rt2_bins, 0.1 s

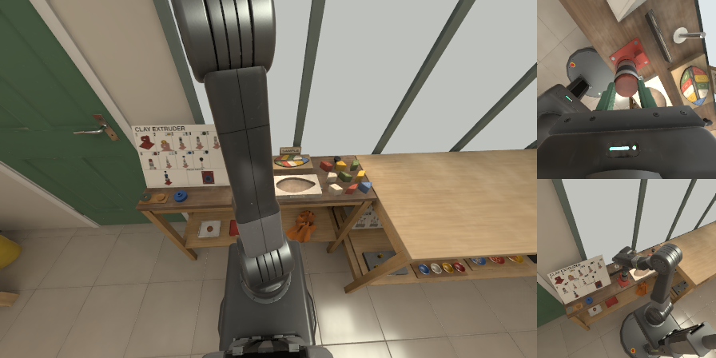R 451 53 202, 0 0 -100, 89 -45 0, 39. Base. Camera -91 -3 717, 66 -3 -75, -4 -100 0

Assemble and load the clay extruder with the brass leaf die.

0 128 128 128 128 128 128 132 128 128 128
